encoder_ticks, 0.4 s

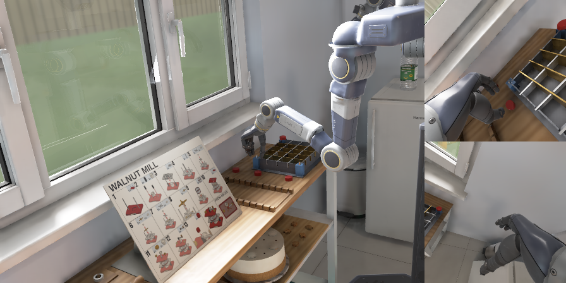R joints 74 84 -49 100 77 -96 18, 459 -374 422, 0 0 -100, 100 0 0, 96, tips 15 -12 123, 21 106 124, 4 106 125, -13 107 122, -28 104 102. L joints -7 13 7 97 -1 -73 -1, 519 190 93, 0 0 -100, -100 1 0, 38, tips 15 -21 124, 23 -73 126, 7 -73 126, -10 -40 66, -21 -39 60. Torso joints 616. Base. Camera -590 1290 706, 74 -59 -33, -65 -75 -10
2895,3009,1486,3189,2926,953,2257,96,15,-12,123,21,106,124,4,106,125,-13,107,122,-28,104,102,1968,2199,2133,3151,2035,1218,2034,38,15,-21,124,23,-73,126,7,-73,126,-10,-40,66,-21,-39,60,616,0,0,2048

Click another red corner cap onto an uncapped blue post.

2895,3009,1487,3189,2926,953,2257,96,15,-12,123,21,106,124,4,106,125,-13,107,122,-28,104,102,1968,2167,2132,3087,2037,1311,2037,38,15,-21,124,23,-73,126,6,-73,126,-10,-40,66,-21,-39,60,616,0,0,2048
